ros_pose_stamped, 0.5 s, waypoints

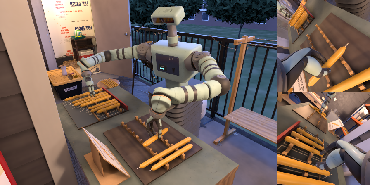R 547 -263 953, -4 7 -100, 51 86 4, 25, tips 13 21 105, 18 58 105, 4 58 106. L 574 292 931, 7 36 -93, 1 93 36, 15, tips 13 -26 104, 18 -53 105, 3 -53 105. Base. Camera 1080 711 1468, -63 -64 -44, -70 71 -4
right_pose: {position: {x: 0.5470, y: -0.2627, z: 0.9525}, orientation: {x: -0.262, y: -0.964, z: -0.028, w: 0.031}}
right_gripper: {position: 0.0246}
right_thumb: {thumb_x: 0.0125, thumb_y: 0.0206, thumb_z: 0.1047}
right_index: {index_x: 0.0176, index_y: 0.0578, index_z: 0.1054}
right_middle: {middle_x: 0.0035, middle_y: 0.0578, middle_z: 0.1056}
left_pose: {position: {x: 0.5739, y: 0.2923, z: 0.9314}, orientation: {x: 0.010, y: 0.983, z: 0.181, w: 0.031}}
left_gripper: {position: 0.0148}
left_thumb: {thumb_x: 0.0129, thumb_y: -0.0255, thumb_z: 0.1037}
left_index: {index_x: 0.0181, index_y: -0.0529, index_z: 0.1049}
left_middle: {middle_x: 0.0031, middle_y: -0.0530, middle_z: 0.1048}
base: {forward: 0.0000, left: 0.0000, turn_left: 0.000}

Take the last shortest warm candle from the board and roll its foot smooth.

right_pose: {position: {x: 0.5243, y: -0.1838, z: 0.9733}, orientation: {x: -0.466, y: -0.880, z: 0.043, w: 0.083}}
right_gripper: {position: 0.0245}
right_thumb: {thumb_x: 0.0127, thumb_y: 0.0209, thumb_z: 0.1047}
right_index: {index_x: 0.0176, index_y: 0.0575, index_z: 0.1054}
right_middle: {middle_x: 0.0036, middle_y: 0.0573, middle_z: 0.1056}
left_pose: {position: {x: 0.5405, y: 0.1973, z: 0.9430}, orientation: {x: -0.303, y: 0.948, z: 0.072, w: 0.070}}
left_gripper: {position: 0.0002}
left_thumb: {thumb_x: 0.0146, thumb_y: -0.0441, thumb_z: 0.0975}
left_index: {index_x: 0.0173, index_y: -0.0408, index_z: 0.1009}
left_middle: {middle_x: 0.0034, middle_y: -0.0460, middle_z: 0.1021}
base: {forward: 0.0000, left: 0.0001, turn_left: 0.000}
